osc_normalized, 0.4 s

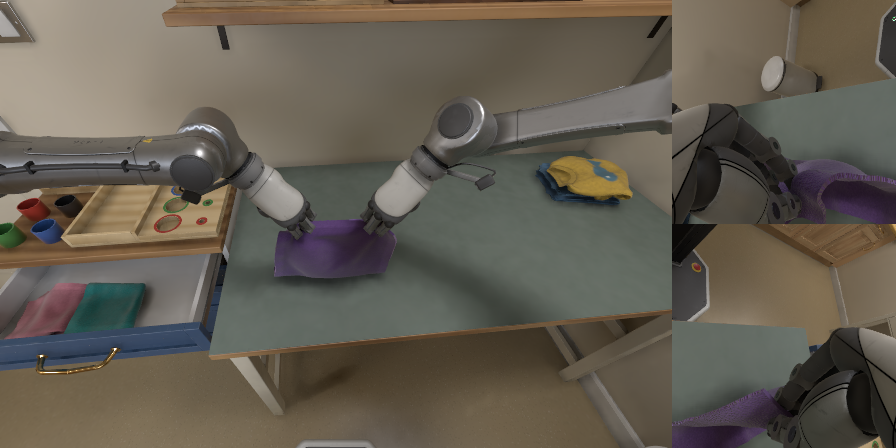R 536 -94 985, 39 16 -91, -67 72 -16, 0, tips 19 50 131, 23 61 136, 7 60 134, -11 55 131. L 537 88 981, 44 -12 -89, 56 81 17, 0, tips 18 -49 132, 27 -64 136, 6 -62 136, -11 -55 131. Base. Head 0 46. Camera 136 0 1401, 69 0 -72, 0 -100 0

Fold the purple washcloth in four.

[-0.164, 0.001, -0.143, -0.008, 0.049, 0.019, 1.00, 0.000, 0.000, 0.000, 0.000, 0.000, 0.000, 0.000, 0.000, 0.000, 0.000, 0.000, 0.000, -0.166, 0.001, -0.143, 0.007, 0.037, -0.022, 0.99, 0.000, 0.000, 0.000, 0.000, 0.000, 0.000, 0.000, 0.000, 0.000, 0.000, 0.000, 0.000, 0.000, 0.000, 0.000, 0.000, 0.000]
